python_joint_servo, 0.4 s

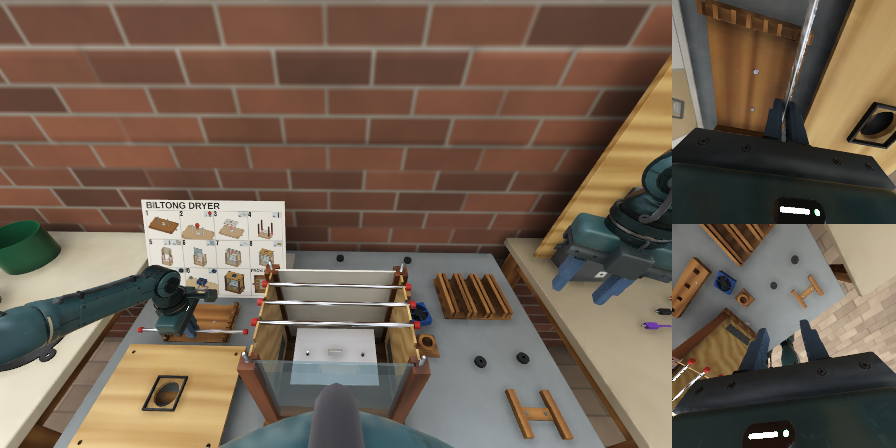R joints 122 81 -121 115 -86 88 -119, 375 -389 359, 0 0 -100, -48 -88 0, 44. L joints 52 47 -85 62 77 -58 -73, 474 381 39, 0 0 -100, -100 2 0, 7. Torso joints 494. Base. Head 0 40. Camera 115 0 711, 77 0 -64, 0 -100 0
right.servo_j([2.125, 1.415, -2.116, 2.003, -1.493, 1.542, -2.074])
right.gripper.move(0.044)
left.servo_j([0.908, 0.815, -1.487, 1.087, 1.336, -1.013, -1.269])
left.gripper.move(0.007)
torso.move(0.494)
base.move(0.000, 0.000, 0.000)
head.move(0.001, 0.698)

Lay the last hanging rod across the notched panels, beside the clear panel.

right.servo_j([2.127, 1.415, -2.115, 2.002, -1.492, 1.543, -2.074])
left.servo_j([1.077, 0.987, -1.479, 1.411, 1.349, -1.217, -1.139])
left.gripper.move(0.000)
head.move(0.003, 0.698)
